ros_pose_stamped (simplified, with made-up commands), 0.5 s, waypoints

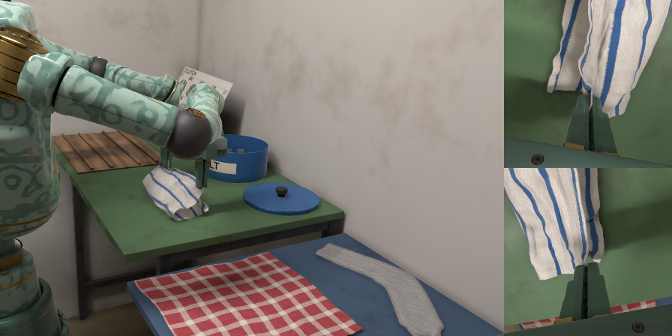R 482 -91 86, -1 0 -100, 100 3 -1, 2. L 462 117 75, 0 0 -100, -100 -4 0, 2. Base. Camera 3 -1179 537, 47 82 -32, 88 -48 7
right_pose: {position: {x: 0.4816, y: -0.0906, z: 0.0861}, orientation: {x: -0.696, y: -0.718, z: 0.005, w: 0.003}}
right_gripper: {position: 0.0025}
left_pose: {position: {x: 0.4616, y: 0.1169, z: 0.0755}, orientation: {x: 0.720, y: -0.694, z: -0.003, w: 0.000}}
left_gripper: {position: 0.0019}
base: {forward: 0.0000, left: 0.0000, turn_left: 0.000}

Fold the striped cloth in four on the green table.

right_pose: {position: {x: 0.4991, y: -0.0906, z: 0.0301}, orientation: {x: -0.697, y: -0.718, z: 0.000, w: 0.002}}
right_gripper: {position: 0.0000}
left_pose: {position: {x: 0.4750, y: 0.1173, z: 0.0295}, orientation: {x: 0.720, y: -0.694, z: 0.000, w: -0.002}}
left_gripper: {position: 0.0003}
